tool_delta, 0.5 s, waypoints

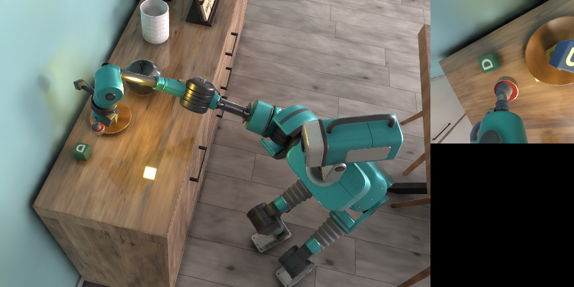R -277 974 690, -34 94 -7, 36 20 91, 0. Camera 1898, 7 83 56, 100 -8 0

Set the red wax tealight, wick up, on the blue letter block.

R536589470491497518500
